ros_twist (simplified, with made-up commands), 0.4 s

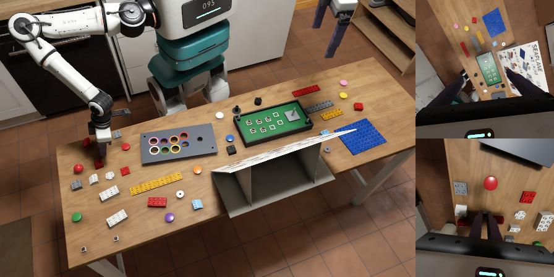R 177 -521 23, -7 -25 -97, 96 -29 0, 13. L 480 199 413, 0 0 -100, 86 -50 0, 128. Base. Camera 928 -543 1046, -46 31 -83, 57 82 -1

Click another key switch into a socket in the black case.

right_twist: {linear: {x: 0.080, y: 0.086, z: 0.101}, angular: {x: -0.01, y: 0.00, z: 0.11}}
right_gripper: {position: 0.000}
left_twist: {linear: {x: 0.000, y: 0.000, z: 0.000}, angular: {x: 0.00, y: 0.00, z: 0.00}}
left_gripper: {position: 0.128}
cmd_vel: {linear: {x: 0.000, y: 0.000}, angular: {z: 0.000}}
